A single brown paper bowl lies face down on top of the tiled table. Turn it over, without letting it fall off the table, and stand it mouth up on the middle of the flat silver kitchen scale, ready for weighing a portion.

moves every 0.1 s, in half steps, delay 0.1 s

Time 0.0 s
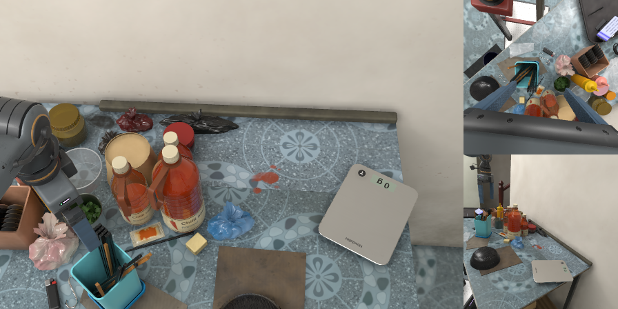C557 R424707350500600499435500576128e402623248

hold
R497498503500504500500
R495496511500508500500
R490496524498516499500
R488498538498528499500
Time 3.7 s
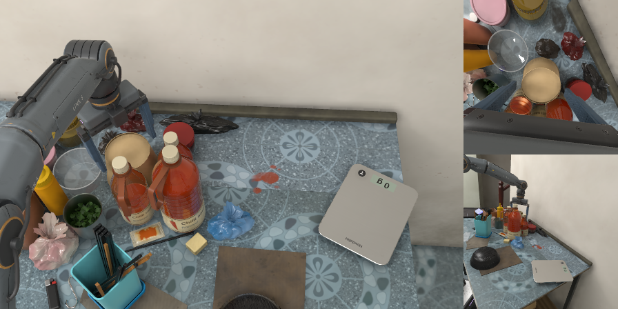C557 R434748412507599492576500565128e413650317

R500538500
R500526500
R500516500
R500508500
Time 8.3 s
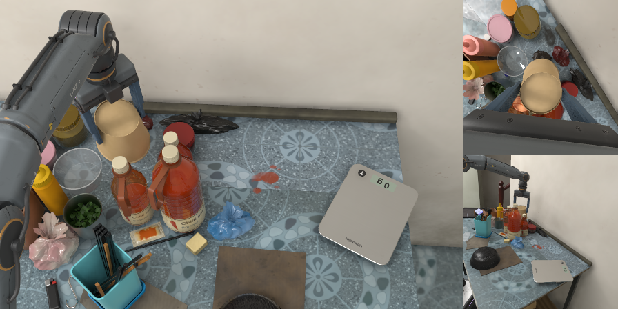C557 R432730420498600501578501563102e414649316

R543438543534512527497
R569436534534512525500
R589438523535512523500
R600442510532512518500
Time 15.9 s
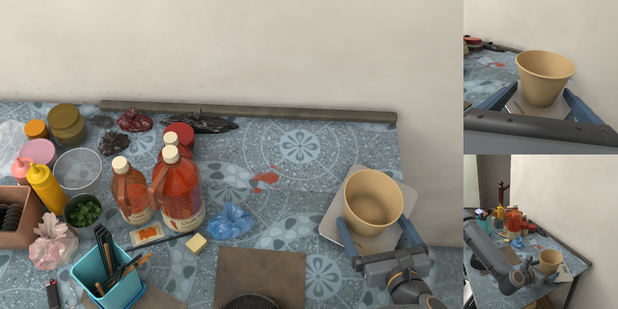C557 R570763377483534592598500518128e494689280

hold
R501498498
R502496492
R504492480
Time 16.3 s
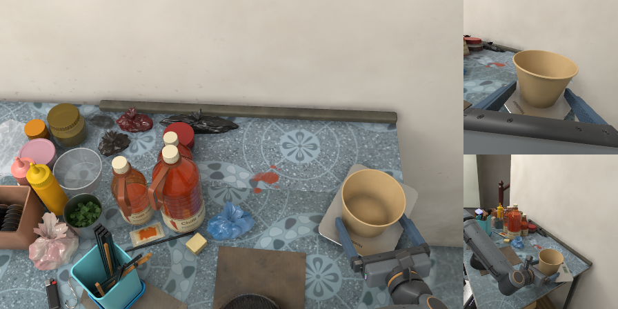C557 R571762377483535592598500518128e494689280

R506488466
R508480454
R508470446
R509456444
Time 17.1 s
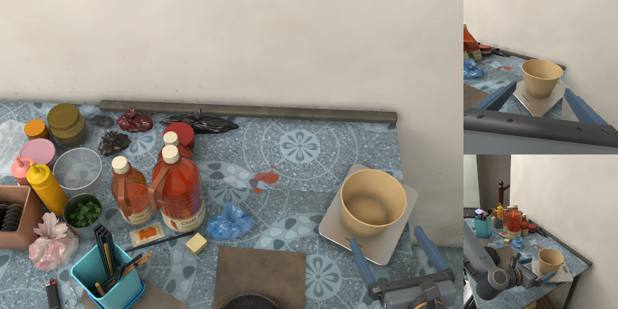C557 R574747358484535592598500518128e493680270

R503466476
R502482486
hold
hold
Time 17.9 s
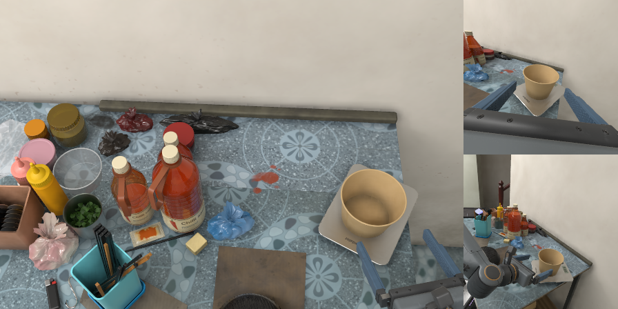C557 R575740353483535592598500518128e491676266

hold
hold
hold
hold
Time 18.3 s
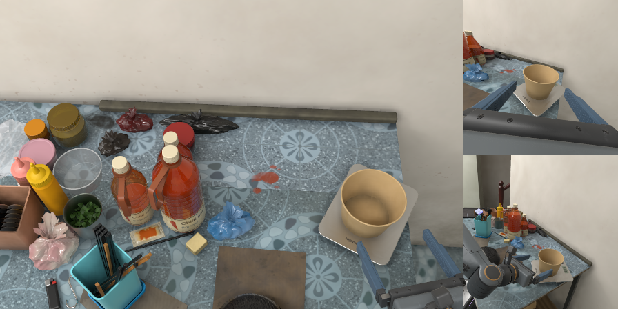C557 R575740353483535592598500518128e491676266

done
